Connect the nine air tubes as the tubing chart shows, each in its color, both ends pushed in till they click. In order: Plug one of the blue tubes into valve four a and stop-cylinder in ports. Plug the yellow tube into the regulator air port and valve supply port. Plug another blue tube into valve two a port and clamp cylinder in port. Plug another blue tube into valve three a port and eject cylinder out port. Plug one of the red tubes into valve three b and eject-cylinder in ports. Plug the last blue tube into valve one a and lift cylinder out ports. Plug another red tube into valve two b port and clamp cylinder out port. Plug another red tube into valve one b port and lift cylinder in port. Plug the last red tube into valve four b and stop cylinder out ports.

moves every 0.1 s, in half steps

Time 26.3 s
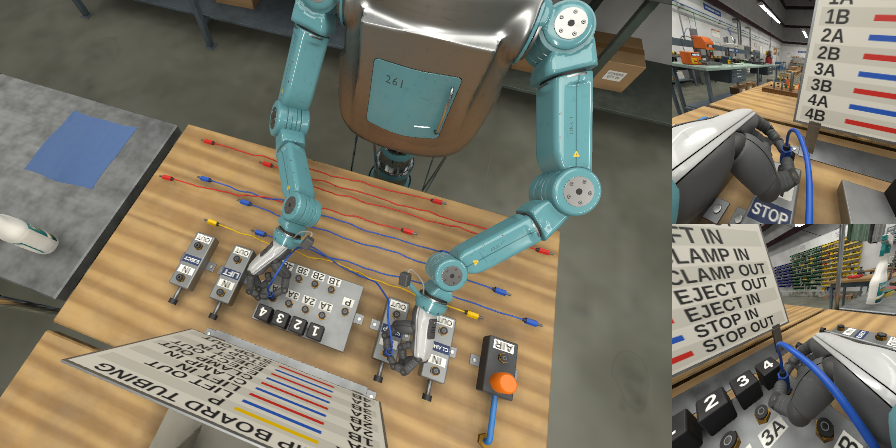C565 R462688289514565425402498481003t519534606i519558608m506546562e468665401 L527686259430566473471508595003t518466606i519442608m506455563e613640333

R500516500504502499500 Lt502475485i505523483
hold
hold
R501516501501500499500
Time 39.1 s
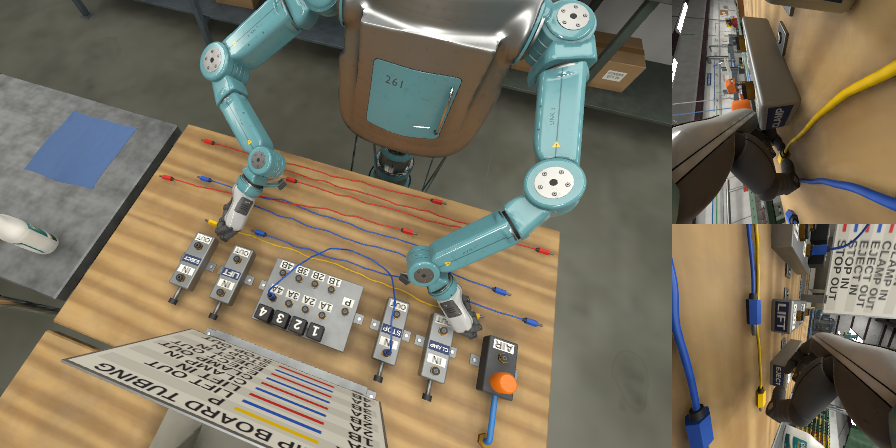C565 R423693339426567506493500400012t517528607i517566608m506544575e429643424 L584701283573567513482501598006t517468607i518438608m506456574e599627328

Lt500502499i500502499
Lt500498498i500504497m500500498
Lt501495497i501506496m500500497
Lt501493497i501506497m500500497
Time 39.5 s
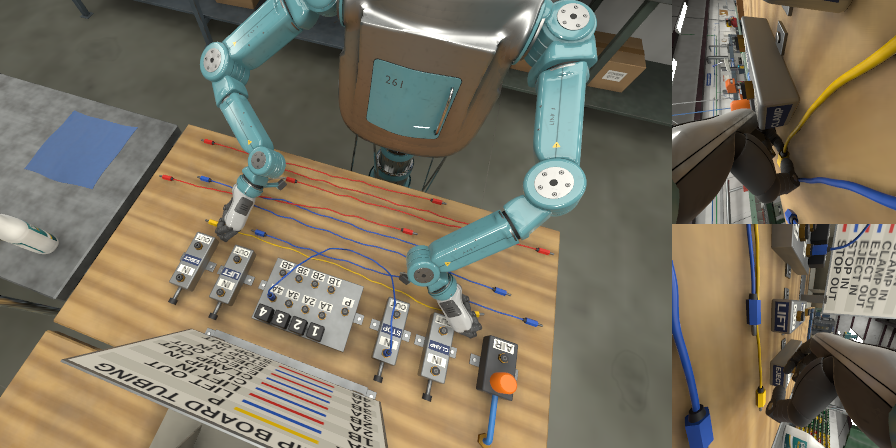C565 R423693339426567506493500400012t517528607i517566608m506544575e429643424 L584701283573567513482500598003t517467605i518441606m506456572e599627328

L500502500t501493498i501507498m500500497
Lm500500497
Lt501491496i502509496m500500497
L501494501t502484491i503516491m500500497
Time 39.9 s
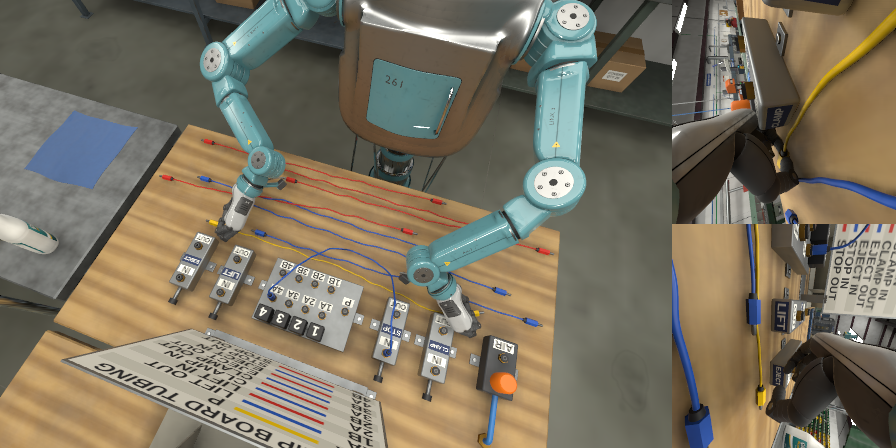C565 R423693339426567506493500400012t517528607i517566608m506544575e429643424 L584701283573567513482500598002t517466606i518441607m506456569e599627328

L501484501t503479487i504520486m500500497
L501472499t503480488i504519487m500500497
L503466500t502482490i503517489m500500497
L513466505t501486493i502514493m500500497
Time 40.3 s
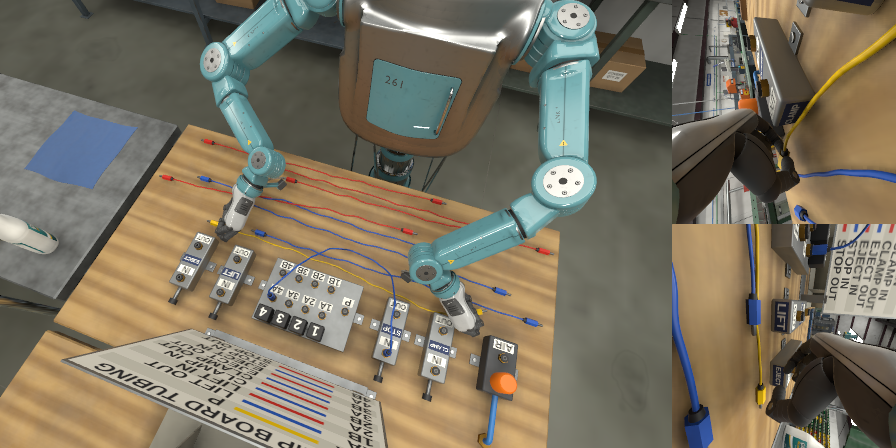C565 R423693339426567506493500400012t517528607i517566608m506544575e429643424 L584696283573567513483500598002t519466606i518442607m506456565e601624327

L524470508t500489494i502511494m500500497e530470492
L532472511501500499500m500499498
L535476512
L532480511
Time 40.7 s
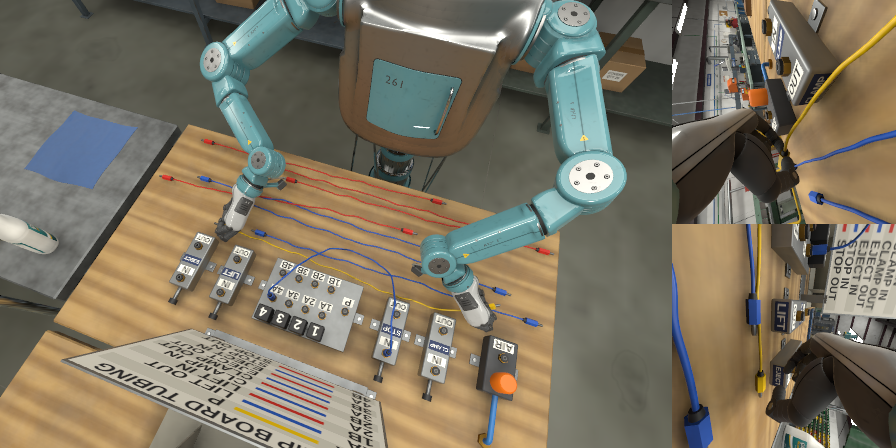C565 R423693339426567506493500400012t517528607i517566608m506544575e429643424 L590690285573567513483500599002t518466606i518442608m506455562e609619325

L525484510
L514492503
L504498502500500500500
hold
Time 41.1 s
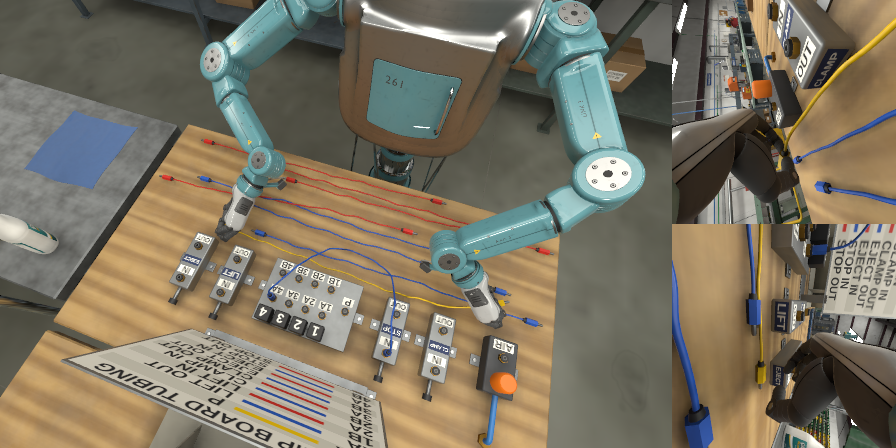C565 R423693339426567506493500400012t517528607i517566608m506544575e429643424 L594688287573567513483500599002t518466606i518442608m506455562e613617325

hold
hold
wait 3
R501504499499506496500
R504508499496516493500
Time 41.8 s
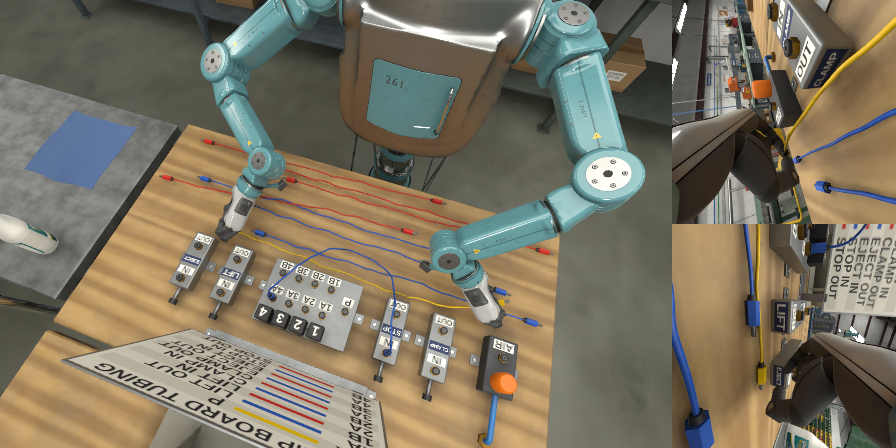C565 R424693339427568507490500401012t517528607i517566608m506544575e430643424 L594688287573567513483500598002t518466606i518442608m506455562e613617325

R504512499496524490500e512510478
R504514499498526489500
R504514499498528486500
R504516499496528487500
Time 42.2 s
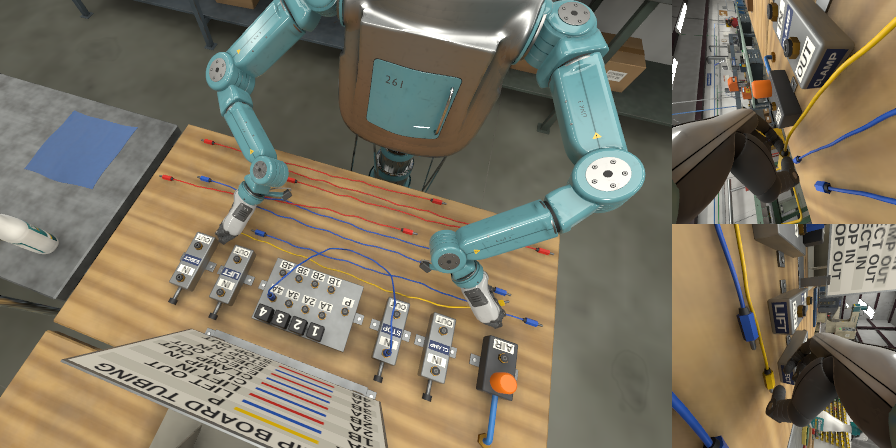C565 R425696339436575519470500404012t517528607i517566608m506544575e433646419 L594688287573567513483500598002t518466606i518442608m506455562e613617325

R501522499498520491500
R501528499
R501526499
R500520500500500500500
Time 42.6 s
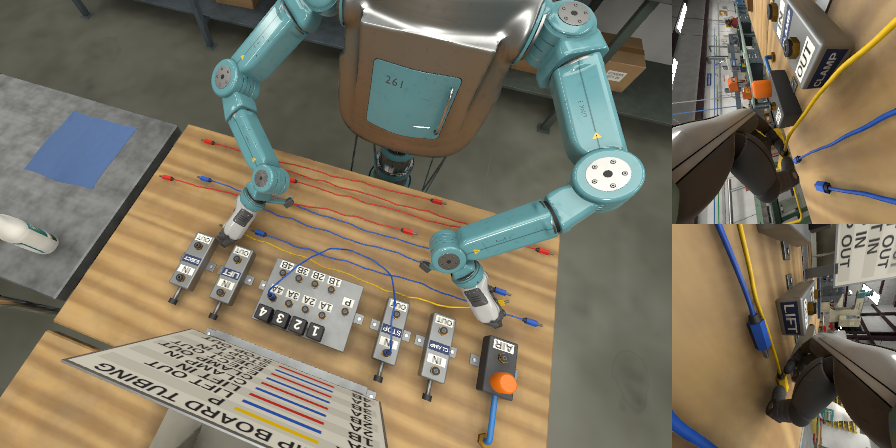C565 R425701339440577523464500407012t517528607i517566608m506544575e435649417 L593688287573567513483500599002t518466606i518442608m506455562e613617325

R500512500
hold
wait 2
R501506501t501502500i500497500
R501504501t501504500i501495500
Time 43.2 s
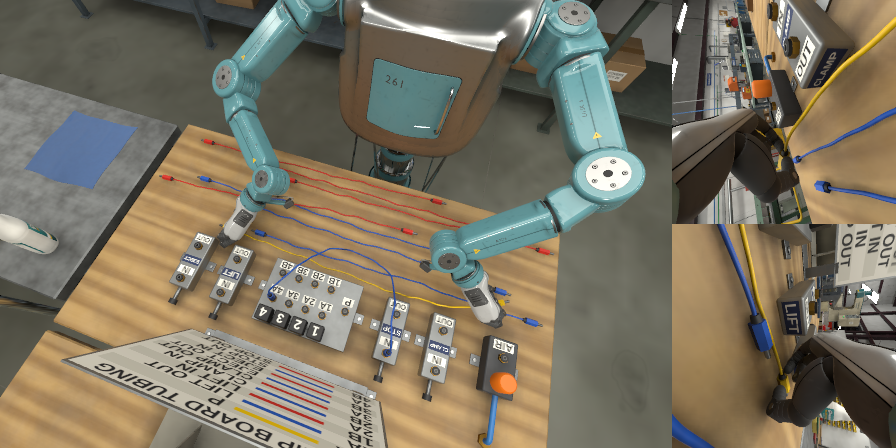C565 R425702339440577522464499407011t517529606i517565608m506544575e436649417 L594688287573567513483500598002t518466606i518442608m506455562e613617325

hold
Rt501503500i501495500
Rt500502500i500495500
Rt500502500i500495500 Lt499489494m500500501
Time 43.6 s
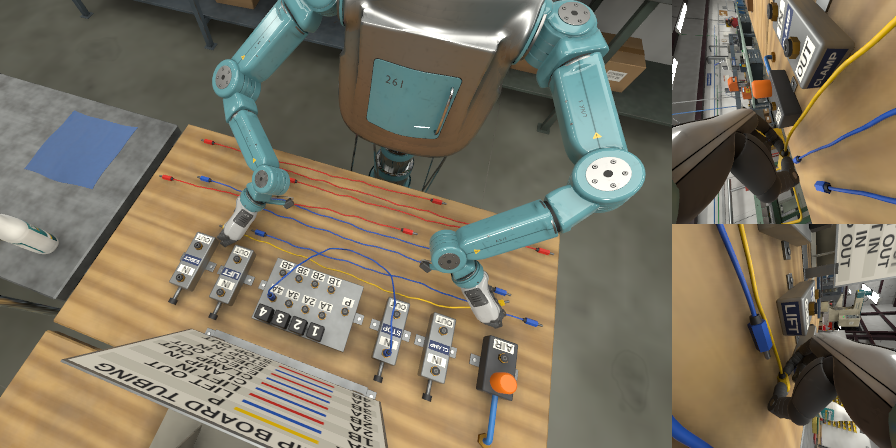C565 R425702339440577522464499407005t517532606i518560608m506544575e436649417 L594688287573567513483500598002t518466606i518442608m506455562e613617325

Rt501500500i499500500
Rt501501499i501498499m500500499
Rt501504497i501495497m500500497
Rt501507497i502492496
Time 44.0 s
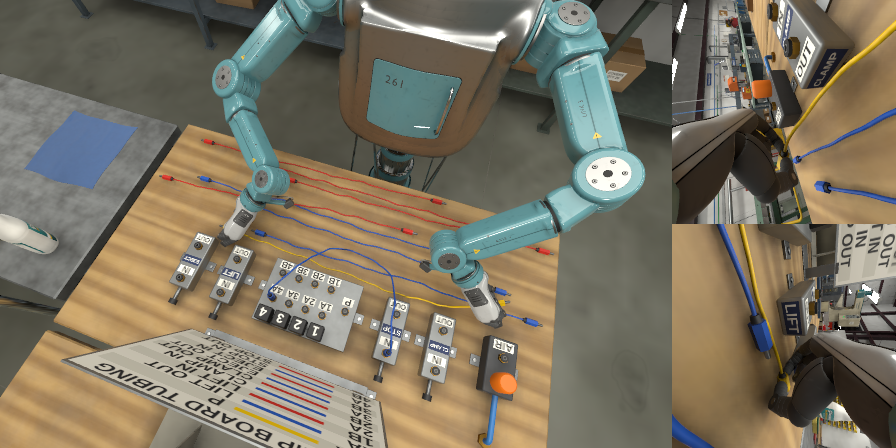C565 R425702339440577523464499407004t518533605i518559607m506544573e436649417 L594688287573567513483500598002t517466606i518442608m506455563e613617325

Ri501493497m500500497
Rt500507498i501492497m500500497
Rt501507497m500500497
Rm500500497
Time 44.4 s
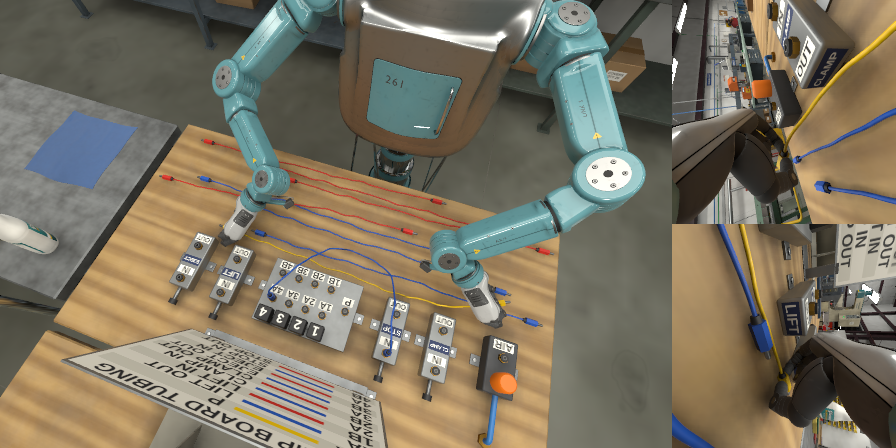C565 R425702339440577523464499407003t517534606i518559607m506544569e436649417 L594688287573567513483500598002t516466606i518442608m506455563e613617325

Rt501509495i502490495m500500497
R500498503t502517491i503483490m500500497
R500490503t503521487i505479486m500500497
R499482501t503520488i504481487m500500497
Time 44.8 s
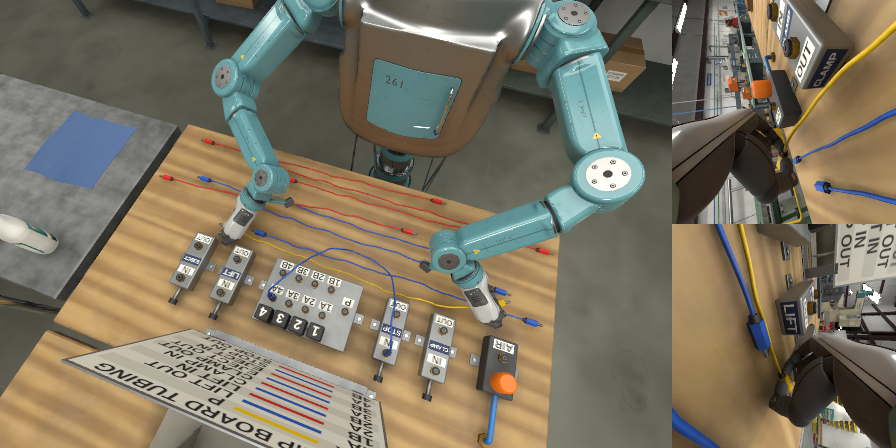C565 R425700339440577523464500407002t518534605i519557607m506544565e435649417 L593688287573567513483500598002t516466606i518442608m506455563e613617325

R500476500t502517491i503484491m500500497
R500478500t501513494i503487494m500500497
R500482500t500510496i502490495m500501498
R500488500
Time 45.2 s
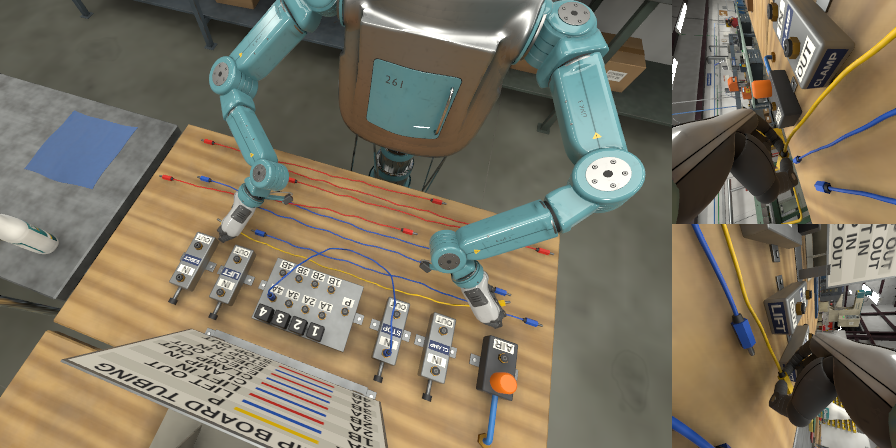C565 R425696339440577523464500407001t518535606i518557608m506545562e434647417 L594688287573567513483500598002t516466606i518442608m506455563e613617325

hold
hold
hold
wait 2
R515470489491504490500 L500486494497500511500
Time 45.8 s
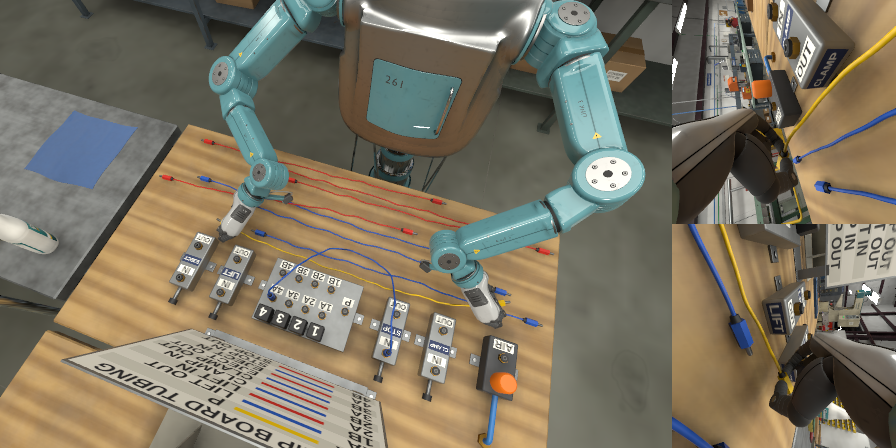C565 R425696339440577523464500407002t518535606i519557608m506545562e434647417 L594688287573567513483500598002t516466606i518442608m506455563e613617325

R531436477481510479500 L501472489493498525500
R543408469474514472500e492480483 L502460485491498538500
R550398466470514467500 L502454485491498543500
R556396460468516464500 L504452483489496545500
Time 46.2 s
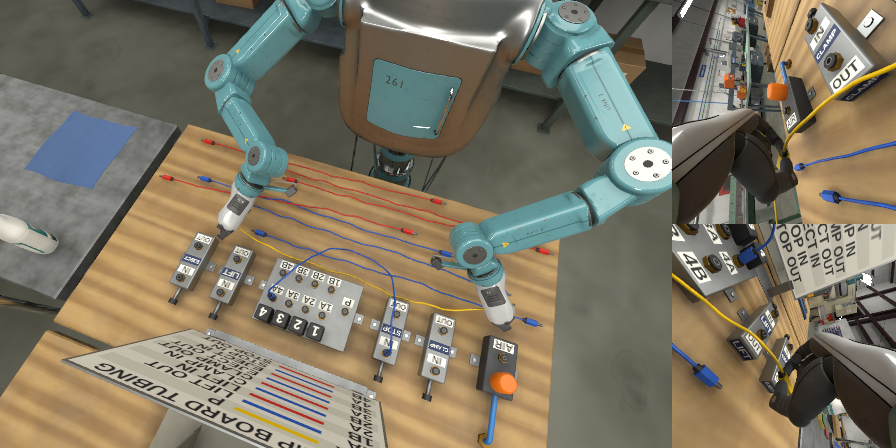C565 R434679333457590513456491411002t518535606i519557608m506545562e433644414 L593681284555583509482501598002t516466606i518442608m506455563e625611326

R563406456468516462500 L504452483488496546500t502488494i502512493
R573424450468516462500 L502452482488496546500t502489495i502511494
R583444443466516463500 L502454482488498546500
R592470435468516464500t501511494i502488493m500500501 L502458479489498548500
